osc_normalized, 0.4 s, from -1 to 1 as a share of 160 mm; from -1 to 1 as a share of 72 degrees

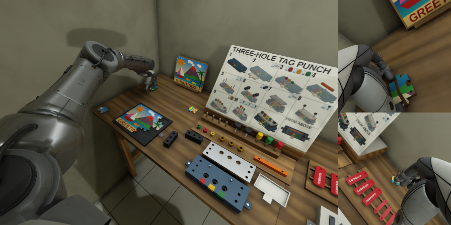R 479 -428 1049, 0 0 -100, 99 14 0, 104, tips 9 -10 133, 25 112 135, 7 113 135, -11 113 131. L 821 530 848, -1 0 -100, -100 1 1, 30, tips 14 -18 123, 16 -83 124, 7 -47 80, -11 -43 71. Base. Head 28 42. Camera 129 39 1385, 66 35 -67, 47 -88 0

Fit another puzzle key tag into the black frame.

[0.000, 0.000, 0.000, 0.000, 0.000, 0.000, -1.00, 0.000, 0.000, 0.000, 0.000, 0.000, 0.000, 0.000, 0.000, 0.000, 0.000, 0.000, 0.000, -0.002, -0.001, -0.005, 0.000, 0.000, 0.000, 0.54, 0.008, -0.031, 0.000, -0.001, 0.024, 0.000, 0.000, 0.000, 0.000, 0.000, 0.000, 0.000, 0.000, 0.000, 0.000, 0.000, 0.000]
